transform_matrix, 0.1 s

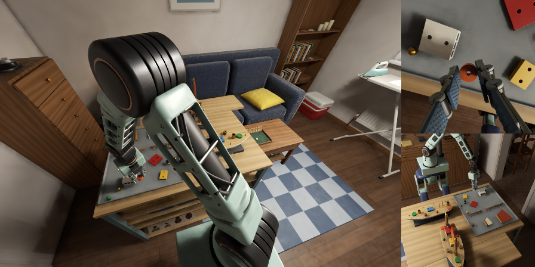R 402 314 906, 14 9 -99, 51 -86 0, 27. Base. Head -16 45. Camera -2 113 1533, 68 -19 -71, -27 -96 0
matrix: 0.846 0.514 0.143 0.402 0.507 -0.858 0.086 0.314 0.167 0.000 -0.986 0.906; gripper: 0.027
base: 0.000 0.000 0.000
head: -0.277 0.785

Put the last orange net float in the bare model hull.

matrix: 0.847 0.514 0.139 0.404 0.507 -0.858 0.083 0.304 0.162 0.000 -0.987 0.959; gripper: 0.000
